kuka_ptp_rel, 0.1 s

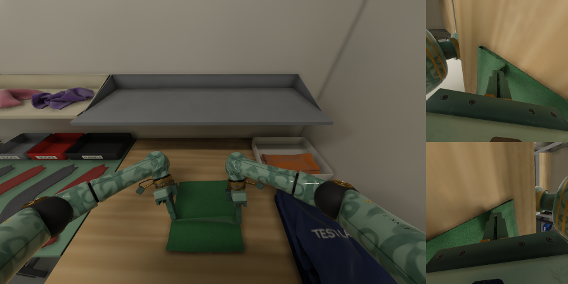R joints 63 17 -82 72 136 -128 12, 364 -96 42, -61 -5 -79, -79 0 61, 3. L joints 56 32 -70 78 135 -118 -2, 377 150 47, -59 -28 -76, 79 2 -61, 3. Torso joints 363. Base. Head 0 40. Camera 142 0 610, 76 0 -64, 0 -100 0

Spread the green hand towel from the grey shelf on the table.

R: PTP_REL {A1 -0.22, A2 -0.56, A3 -0.02, A4 -1.77, A5 0.57, A6 -0.43, A7 -0.76}
R: GRIP(0.0)
L: PTP_REL {A1 0.01, A2 -1.06, A3 -0.20, A4 -2.47, A5 0.55, A6 -0.59, A7 -0.90}
L: GRIP(0.0)
